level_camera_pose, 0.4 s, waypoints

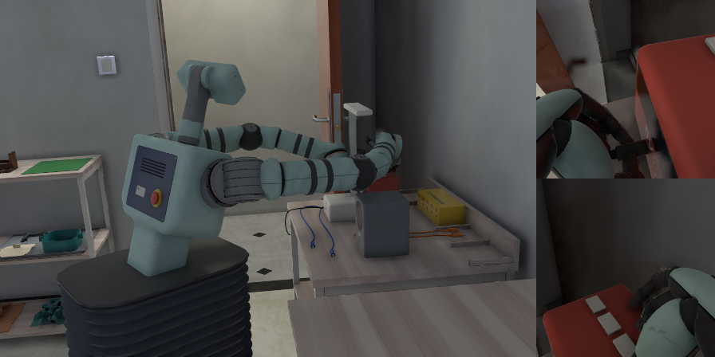R 361 470 1729, -34 77 53, 84 -1 55, 37, tips 13 5 95, 12 74 96, 5 37 62. L 297 553 1744, 60 77 -21, 16 -37 -91, 2, tips 12 -27 90, 16 -44 93, 5 -38 53. Base. Camera 574, -2 26 97, 100 6 0
R590617682466577553584499555037t500500500i500500500m500500500 L574638686560577479516463409002t500500500i500500500m500500500 B500500500

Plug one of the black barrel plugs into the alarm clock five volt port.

R590619682465578553584501555037t496499500i499498501 L574638686561576476510463408000t504486493i504517489m500500501
